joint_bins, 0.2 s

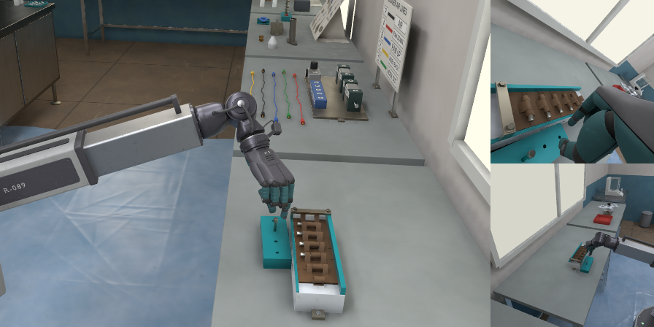R joints 49 106 216 -40 -86 61, 441 -634 987, -8 -11 -99, -41 -90 13, 7, tips 15 29 122, 16 66 122, 7 36 86, -9 32 78, -19 32 70. Torso joints 479. Base. Camera -461 -1048 1583, 78 44 -44, 50 -86 4

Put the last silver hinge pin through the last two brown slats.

121 127 149 122 109 97 20 128 128 128 128 128 128 128 128 128 128 128 128 128 128 128 128 128 128 128
